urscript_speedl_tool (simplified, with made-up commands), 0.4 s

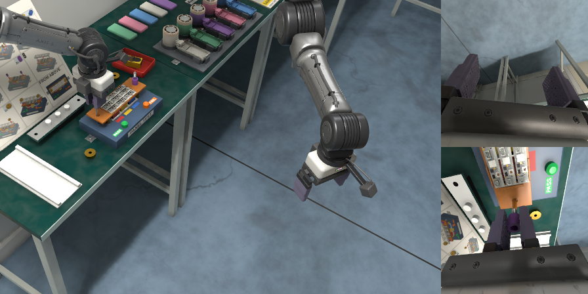R -229 898 920, 0 100 0, 86 0 -51, 17. L 319 810 623, 0 100 0, -88 0 -48, 94. Base. Camera 1022, 9 75 66, 99 -12 0

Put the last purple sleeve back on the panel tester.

right: speedl(in_tool([0.001, 0.000, 0.024, 0.00, 0.00, 0.00]), a=5)
right: rq_move(234)
left: speedl(in_tool([0.000, 0.000, 0.000, 0.00, 0.00, 0.00]), a=5)
left: rq_move(0)
set_base([0.000, 0.000, 0.000])
